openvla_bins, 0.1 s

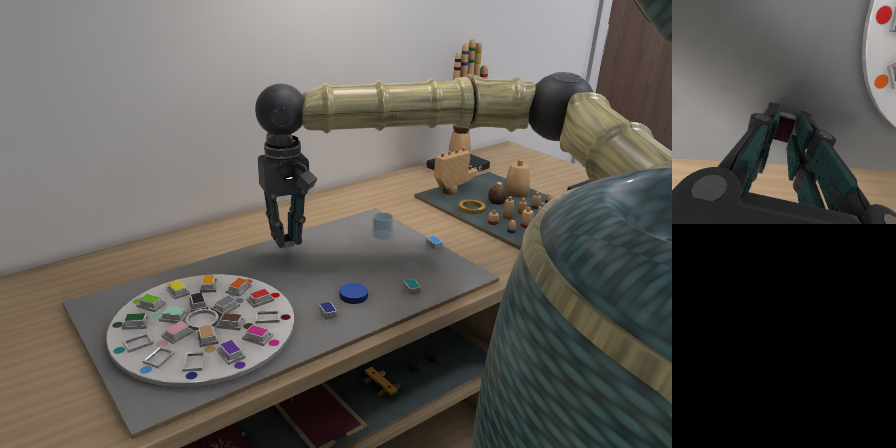R -92 15 1143, 0 90 44, -93 16 -33, 20. Camera 578, 0 -90 -44

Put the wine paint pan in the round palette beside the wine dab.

127 130 119 128 115 122 36
